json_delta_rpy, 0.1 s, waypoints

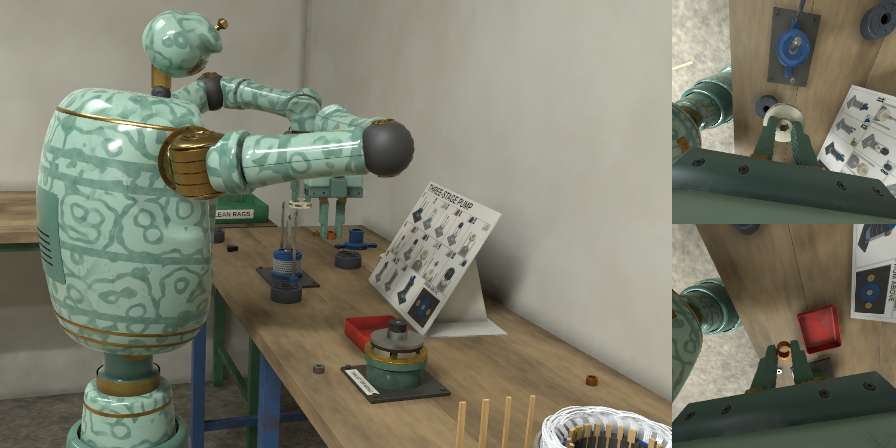R 368 -156 1068, 0 0 -100, 97 -25 0, 19. L 451 138 1085, 0 0 -100, 96 -26 0, 21. Base. Camera -420 -1512 1412, 50 84 -20, 87 -50 5

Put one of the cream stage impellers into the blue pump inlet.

{"right": {"position": {"x": -0.2, "y": -3.7, "z": -0.4}, "rotation": {"roll": -0.1, "pitch": 0.1, "yaw": -0.8}, "grip": 0.00}, "left": {"position": {"x": 0.3, "y": -4.1, "z": 1.6}, "rotation": {"roll": 0.3, "pitch": 0.0, "yaw": 0.0}, "grip": 0.13}, "base": {"forward": 13.7, "left": 28.4, "turn_left": 1.7}}
